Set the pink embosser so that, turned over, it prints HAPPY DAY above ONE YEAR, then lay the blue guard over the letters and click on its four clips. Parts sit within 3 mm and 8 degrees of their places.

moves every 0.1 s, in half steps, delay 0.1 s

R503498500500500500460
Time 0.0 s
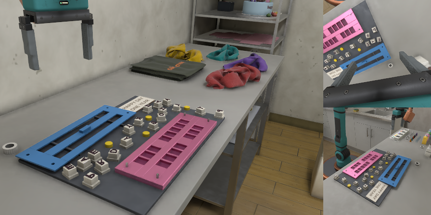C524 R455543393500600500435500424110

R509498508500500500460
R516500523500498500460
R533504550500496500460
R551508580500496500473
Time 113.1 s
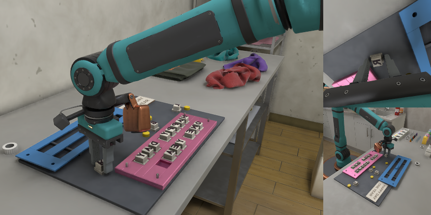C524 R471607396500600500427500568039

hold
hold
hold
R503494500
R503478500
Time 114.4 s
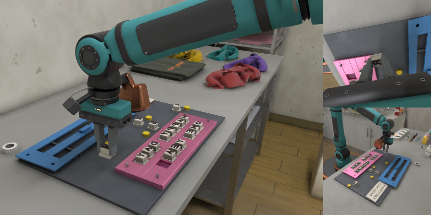C524 R475596396500600500406500535022

R545498504500386500500
R545498504501386501500
R545498504501386501500
R545498504500386500500
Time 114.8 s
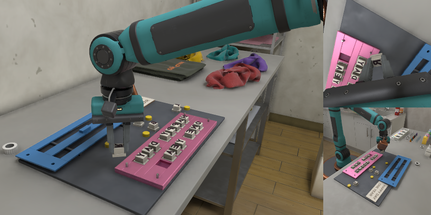C524 R482596397500600500404500473022

R544496506500384500500
R545498504500384500500
R545498504500384500500
R545498504500386500500
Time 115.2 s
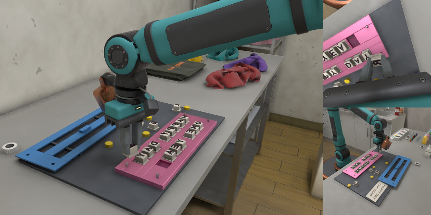C524 R489596397500600500440500420022

R545496504500386500500
R545498504500386500500
R545498504500384500500
R545498504500384500500
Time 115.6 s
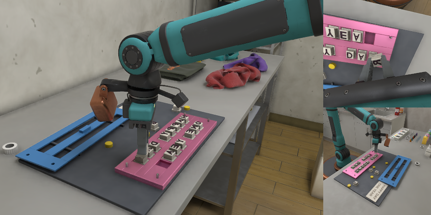C524 R497596398500600500500500400022

R545498504500386500500
R543498504500388500500
R541502506500396500500
R534512504501416499500
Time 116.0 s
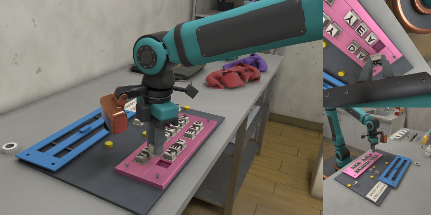C524 R504596399500600500560500420022

R526520502501438499500
R514516500501464499500
hold
R504502498499494499500
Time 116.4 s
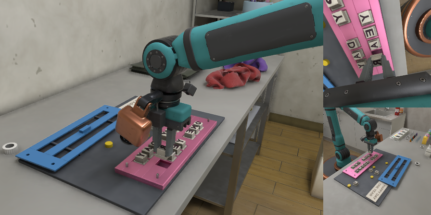C524 R508598400500600500587500450022

hold
hold
hold
R503514500501498501500
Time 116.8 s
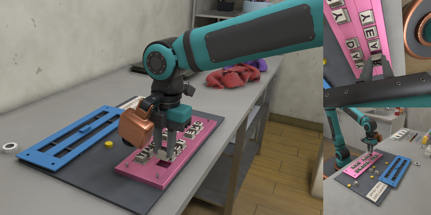C524 R508599400501600500588499453022

R501528501
R503534500
R500530500
R501520499
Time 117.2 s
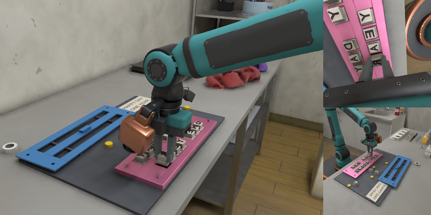C524 R508603400500600500589500454022

R501514499
hold
hold
hold
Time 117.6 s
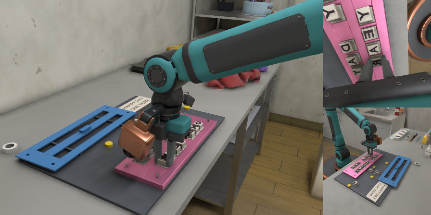C524 R508605400500600500589500454022

hold
R503498500500500500532
hold
hold
hold
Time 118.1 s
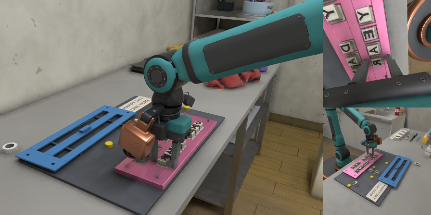C524 R509606400500600500589500454054

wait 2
R500488500
R500466500
R493452504500506500500
R481448512500516500500
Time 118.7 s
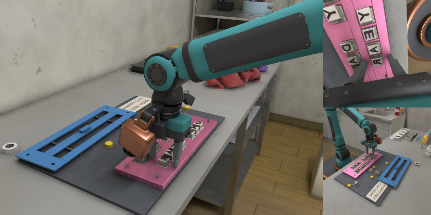C524 R508604400500600500589500454054

R456458530500534500500
R425474551500556500500
R400488569500576500500
R382496579500588500500
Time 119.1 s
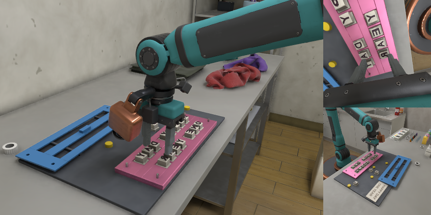C524 R502597404500600500580500440054

R374498585500594500500
R371498588501598501500
R370498589501598501500
R370498589501598501500
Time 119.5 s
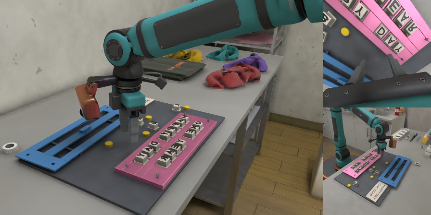C524 R483597417501600500540499408054

R373500586501596501500
R376502584501594501500
R394508573501582501500
R417516557501564501500
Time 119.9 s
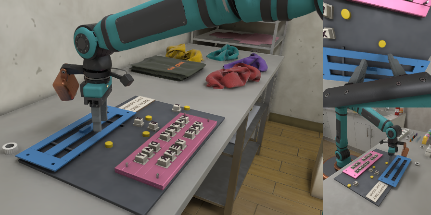C524 R462597432501600499487500401054

R447518536501542501500
R472512518
hold
hold
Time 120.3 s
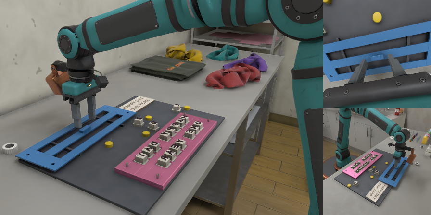C524 R450600439501600500458500409054

hold
hold
R503514500
R503528500
R503536500
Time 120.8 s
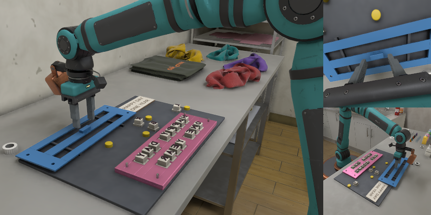C524 R450600439500600500457500409054

R501530499
R501518499
hold
hold
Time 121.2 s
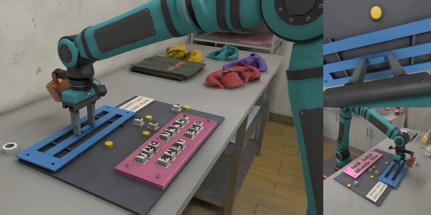C524 R450606439500600500458500409054

hold
hold
R503496500500500500460
R503496500500500500460
R503496500500500500460
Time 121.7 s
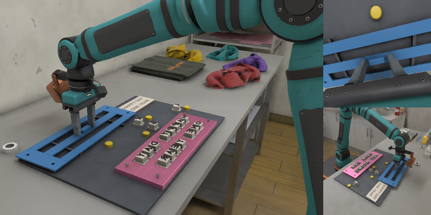C524 R450606439500600500458500409044

R501498499500500500490
R501486499500500500490
R501466499500500500490
R508446500
R520434496
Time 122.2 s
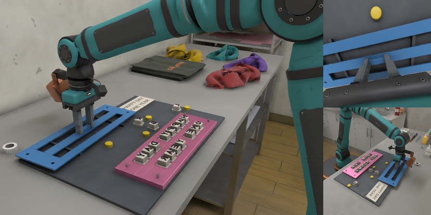C524 R450605439501600500458500409038

R545442493
R573462486500502500500
R598480482
R614490480
